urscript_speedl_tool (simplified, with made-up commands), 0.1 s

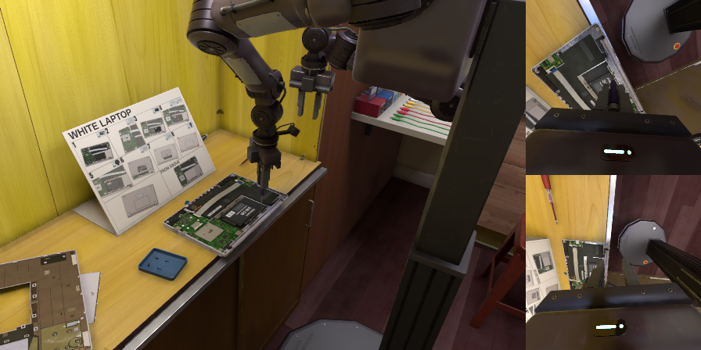R 149 454 1049, 0 100 1, 92 0 -38, 32. L 31 624 945, 0 100 0, 39 0 -92, 15. Base. Camera 1501, 3 54 84, 100 -5 0

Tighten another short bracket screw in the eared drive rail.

right: speedl(in_tool([0.004, -0.001, 0.001, 0.00, 0.00, 0.00]), a=5)
right: rq_move(181)
left: speedl(in_tool([0.002, -0.001, -0.015, -0.01, -0.02, -0.88]), a=5)
left: rq_move(255)
set_base([0.000, 0.000, 0.00])
